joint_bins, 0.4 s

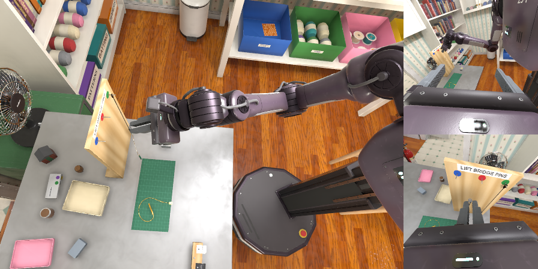R joints 5 21 8 117 2 -77 9, 573 -402 323, 69 -37 -62, -31 -93 20, 7. L joints -19 62 44 136 -66 55 -140, 309 163 484, -3 -97 -25, -94 11 -33, 110. Torso joints 865. Base. Camera 564 -140 882, -23 -30 -93, -91 41 9

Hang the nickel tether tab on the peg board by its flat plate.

138 113 140 115 139 135 142 0 128 128 128 128 128 128 128 255 128 128 128 128
